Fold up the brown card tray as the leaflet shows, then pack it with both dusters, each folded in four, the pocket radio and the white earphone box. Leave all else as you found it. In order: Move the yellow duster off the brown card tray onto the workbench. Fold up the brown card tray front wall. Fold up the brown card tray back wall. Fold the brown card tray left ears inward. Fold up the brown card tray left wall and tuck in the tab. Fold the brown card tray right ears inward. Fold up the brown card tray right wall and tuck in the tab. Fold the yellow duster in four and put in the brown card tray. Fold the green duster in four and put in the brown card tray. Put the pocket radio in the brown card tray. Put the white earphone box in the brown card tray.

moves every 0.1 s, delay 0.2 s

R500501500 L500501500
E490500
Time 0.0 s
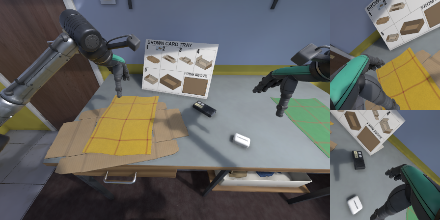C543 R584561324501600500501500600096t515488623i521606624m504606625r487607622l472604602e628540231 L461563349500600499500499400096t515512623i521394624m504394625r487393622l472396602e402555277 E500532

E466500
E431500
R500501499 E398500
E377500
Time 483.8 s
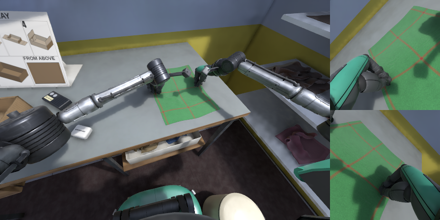C553 R550607370499600503457497590000t512549624i521552626m502550626r487547622l473548609e609555278 L497607356500600502516502401000t515453624i523449626m506452625r487453622l472451609e434563277 E488542

hold
Rm504488493
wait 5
Rm503488494
hold
hold
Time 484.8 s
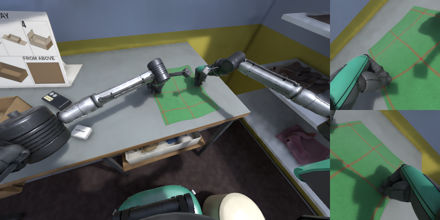C553 R550607370499600503457497590000t513554622i522549625m502549625r487547622l473548609e609555277 L498607356500600502516502401000t514452624i523449626m505452625r487453622l472451609e434563277 E488542

L500501500i496522489
R500499500499500500500t504524486i496481491m500491494r500501500l499502501 L499499500t505470484i496519491m500508495r500499500l500499500
R500496500t502511495i497489496m499495497l500502500 L499496501t502486494i498512495m500504497
R500496500t500489501i499500499m499504499r500507500l499506500 L499496501t501506500i499499499m499494500r500492500l500493500
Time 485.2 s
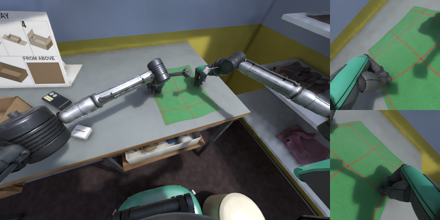C553 R550607370499600503457497590000t515554622i523550626m505548626r487547622l473549609e609555278 L498607356500600502516502401000t515452624i522449626m505452625r487453622l472451609e433563277 E488542

R500498499t500486503i499502500m498501500r500501500l500505500 Lt500509501i499497500m500499500r500497500l499493501
Rt500486502i499504500m499505500r500506500l500506500 L500500500t500508500i498497499m499495500r500493500l500495500
Rt500481503i500511502m499509501r500508500l501507500 Lt500511500i500492500m500491500r500492500l500493500
Rt500479502i501512502r500511500l500507500 Lt500509500i499492500m499489500l501493499
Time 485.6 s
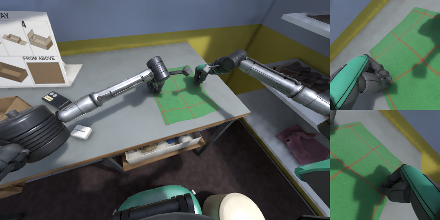C553 R550605370499600502457498590000t514551621i523550625m504549625r487551622l472554609e609555278 L497606356500600502516502401000t515458624i522446626m505449625r487448622l472444610e433563277 E488542

R500501500t499479503i502513502m499509501r500509500l500507500 Lt500507500i499493500r500492500
Rt499489501i499506500m500507501l500506500 Ll500495500
Rt500497500i499502499m500505500 Lm500499500
Ri498500499m501503500l500502500
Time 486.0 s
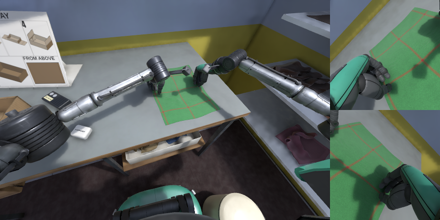C553 R550605370499600502457498590013t514532623i524563627m503559626r487562622l473562609e609555278 L497605356500600502516502401014t515468624i521439625m504438625r487439622l473437609e433562277 E488542

Rt501499500m501502499r500501500l500501500 Lt500501500i500499500m500499500r500499500l500499500
Rt501497501i499503500m501503500r500503500l500503500 Lt500504500i500496500m500497500r500497500l500497500
Ri499502500
Rm500502500
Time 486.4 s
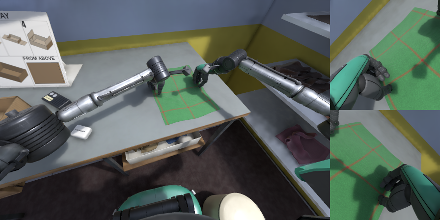C553 R550605370499600502457498590019t514530624i522564626m504563625r487564622l473566609e609555278 L497606356500600502516502401018t515469624i521437625m504437625r487436622l473434609e433562277 E488542

Ri500501500m500502500r500501500l500501500 Lm500498500r500499500l500499500
Rt500497500i500503499m500504499r500503500l500503500 Lt500503500i500497500m500496500r500497500l500496500
Rm500503500
hold
Rt500498500i500502500m500501500r500502500l500502500 Lr500499500
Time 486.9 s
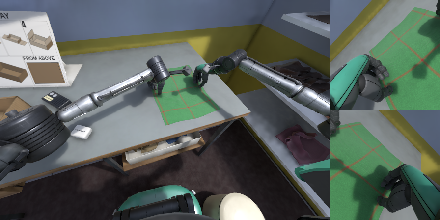C553 R550605370499600502457498590025t515527624i521567625m504567625r487567622l473569609e609555278 L497606356500600502516502401025t515473624i521433625m504433625r487433622l473430609e433562277 E488542

Rt501496500i500504500m500503500r500504500l500504500 Lt500504500i500497500m500497500r500496500l500497500
Li500497500
R500500500
Ri500502500m500502500l500502500
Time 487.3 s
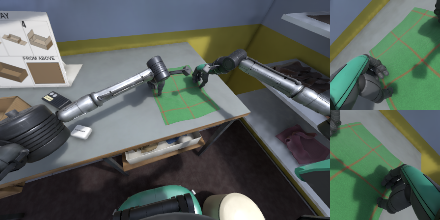C553 R550605370499600502457498590033t515523624i521571625m504571625r487572622l473574609e609555278 L497606356500600502516502401033t515477624i521429625m504429625r487428622l473427609e433562277 E488542

Rt500497500i500503500m500504500r500503500l500503500 L499500500t500504500i500496500m500496500r500497500l499496500
R500501500l500503500
hold
Rt500498500i500502500r500502500l500502500 Ll500499500
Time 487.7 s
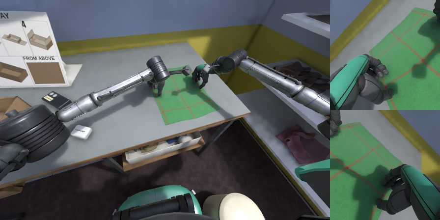C553 R550605370499600502457498590039t515520624i521574625m504574625r487575622l473577609e609555278 L497605356500600502516502401040t515480624i521426625m504426625r487426622l472423609e433562277 E488542

Rt500496500i500504500m500503500r500504500l500504500 Lt500503500i500497500m500497500r500496500l500497500
hold
Rl500502500
Rm500501500l500501500
Rt500496500i500503500m500504500r500503500l500503500 Lt501504500i500496500m500497500r500497500l500497500
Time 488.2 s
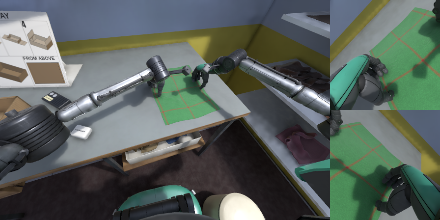C553 R550605370499600502457498590047t515516624i521578625m504578625r487579622l473581609e609555278 L497605356500600502516502401047t514484624i521422625m504422625r487421622l472420609e433562277 E488542

Rt500497500
Li500497500l500497500
Rt500499500 Lt500501500l500499500
R500502500t500498500i500502500m500501500r500502500l500502500 Lt500502500i500499500m500498500r500498500l500498500
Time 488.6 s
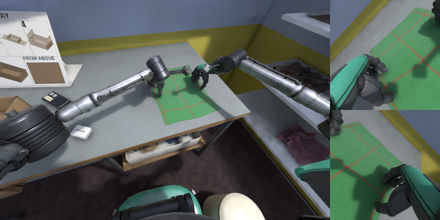C553 R550605370499600502457498590053t515513624i521581625m504581625r487581622l473583609e609555278 L497605356500600502516502401053t515487624i521419625m504419625r487419622l472416609e433562277 E488542

Rm500501500 L500502500
R500504500 L500504500i500499500
R500505500 L501506500
R500506500 L501505500
R500505499 L500505499
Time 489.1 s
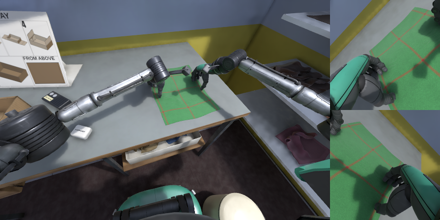C553 R550606370499600502457498590056t515511624i521582625m504582625r487583622l472585609e609555278 L497606356500600502517502401056t515489624i521418625m504418625r487417622l472415609e434563277 E488542

hold
R500503500
L500503500
Lt499501500
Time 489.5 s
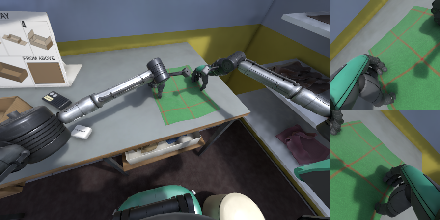C553 R550607370499600502457498590055t515512624i521582625m504582625r487583622l472585609e609555278 L497607356500600502516502401056t516488624i521418625m504418625r487417622l472415609e434563277 E488542

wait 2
Rt500501500i500499500m500499500r501499500l500498500 Lt499500500i500501500m500501500r500501500l500501500
hold
Rr500496500l500496500 Lt500499500r500504500l500504500
Rt500508500i500496500m500498500r500494500l500495500 Lt500493500i500503500m500502500r500506500l500506500
Rt500502500i500499500m500499500r500497500l500498500 Lt500499500i500501500m500501500r500503500l500503500
Rt501509499i500496500m500497499r500496500l500497500 Lt500492500i500504500m500502500r500504500l500504500
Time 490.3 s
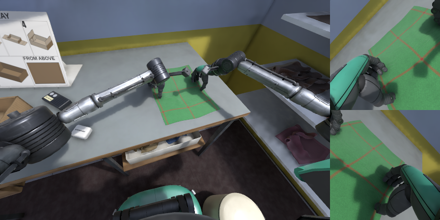C553 R550607370499600502457498590055t515512624i521582625m504582625r488581622l473582609e609555278 L497607356500600502517502401054t515488624i521419625m504419625r487419622l472418609e434563277 E488542

R499503500t500501500i500500501m500499500r500500499l500501500 Lt500499500i500501500m501500500r501500500l500499500
Rt500507500i500497500m500498500r500497500l500497500 Lt500493500i500503500m500502500r500503500l500503500
Rt500500501i500499500r500501500l500499500 Lt500499500i500501500r501500500l500499500
Rt501504500i500498500r500497500l500497500 Lt500495500i500502500r500503500l500503500
Rt501512499i500494500m500497500r500497500l500497500 Lt501486498i500507499m500504499r500503500l500503500
Rt501502500i500499500m500499500r500499500l500499500 Lt500498500i500501500m500501500r499500500l500501500
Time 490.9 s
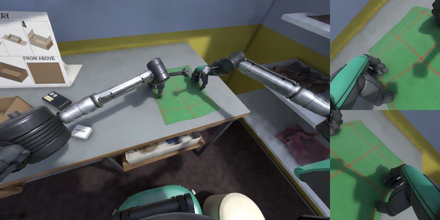C553 R550607370499600502457498590047t514515624i521577625m504578625r488577622l472578609e609555278 L497607356500600502516502401049t515486624i521423625m504421625r488424622l472421609e434563278 E488542

Rt501508499i500497499m500498499r500497500l500497500 Lt500491499i500504500m500503500r500503500l500504500
Rt500499500i500501500m500498500r500501500l500502500 Lt500501500i500499500m500499500r500499500l500499500
Rm500500501r500499500l500499500 Lt500496500i500503500m500501500r500504500l500504500
Rt501506499i500498500m500499500r500497500l500497500 Lt500490498i500505499m500502499r500503500
Rt501514498i500493499m500497499 Lt501487498i500506499m500504499
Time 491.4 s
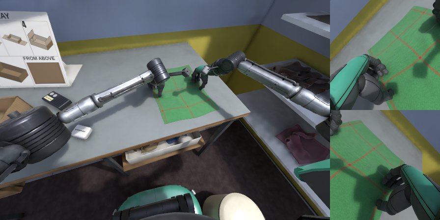C553 R550607370499600502457498590040t515520624i521574625m504576625r488574622l472576609e609555278 L497607356500600502516502401040t515480624i521427625m504424625r487426622l473425609e434563277 E488542

Rt502518497i500490499m500495499 Lt500502500i500498500m500502500r500497500l500497500
Rt501514497i500493499r500498500l500498500 Lt500508502
Rt500506499i500496500m500496500r500496500l500496500 Lt499508502i500497501m500501501r500499500l500498500
Rt499499501r500495500l500495500 Li500498500m500499500
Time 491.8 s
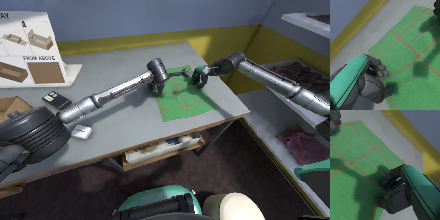C553 R550607370499600502457498590022t516533622i521567624m504572624r488571622l472573609e609555278 L497607356500600502516502401029t516472623i521430625m504426624r487428622l473426609e434563277 E488542

Rt499496502i500500501 Lt500498500i500502500m500501500r500506500l500505500
Rt500495502r500497500l500497500 Lt500493499i500504500m500502500l500506500
Rt500496501i500501500 Lt501490498i500506500m500503500
Rt500494501i500502500r500501500l500501500 Lt500503500i500500501m500500501r500498500l500499500
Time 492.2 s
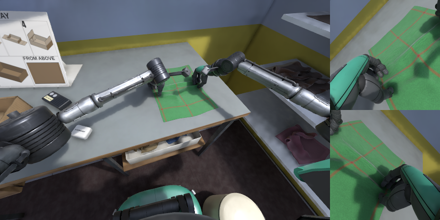C553 R550608370499600502457498590018t516534622i521565625m504570624r488566622l472568609e609555278 L497607356500600502517502401033t515475624i521428625m504426625r487430622l473427609e434563277 E488542

Rt499492502i500504501m500501501r500505500l500505500 Lt500502500i499500500m500501500r500500499l500500499
Rt499491502i500505501r500506500l500506500 Lt500498500i500502500m500502500r500503500l500503500
Rt499491501r500505500
Rt500491501 Lt500497500i500502500m500501500
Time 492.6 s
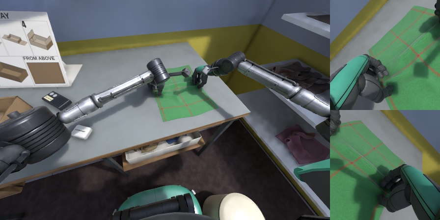C553 R550607370499600502457498590024t515530623i521568625m504570625r488568622l472570609e609555278 L497607356500600502516502401028t515473623i521431625m504429625r487431621l473429609e434563277 E488542

Rt500492501 Lm500501500r500502500l500502500
Rt500493501 Lt500501501r500502500
Rt500498501i500498500m500499500r500498500l500499500
Lt500503501i500499500r500499500l500499500
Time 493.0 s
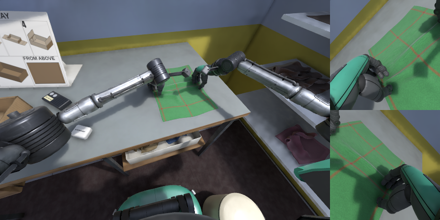C553 R550607370499600502457498590032t515523624i521571626m504570625r488571622l472573609e609555278 L497607356500600502516502401023t515469624i521433625m504430625r487435622l473433609e434563277 E488542

Rt500501500r500496500l500496500 Li500499500m500501500r500497500l500497500
Rt501510498i500494499m500497500r500493500l500493500 Lt499505500m500502500r500496500
Rt501518495i500490497m500495498 Lt499505501l500497500
Lt499506501
Rt499494501i500503500m500501500r500504500l500504500
